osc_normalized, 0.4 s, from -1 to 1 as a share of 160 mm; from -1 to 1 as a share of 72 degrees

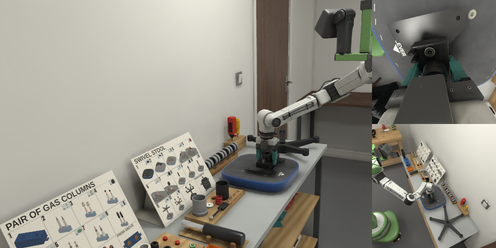R 814 -117 95, 0 0 -100, 100 -1 0, 70. Base. Camera 266 1416 729, 54 -81 -25, -84 -54 -6

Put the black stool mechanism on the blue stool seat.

[0.115, 0.001, -0.012, 0.000, 0.000, 0.000, -0.27, 0.000, 0.000, 0.000]
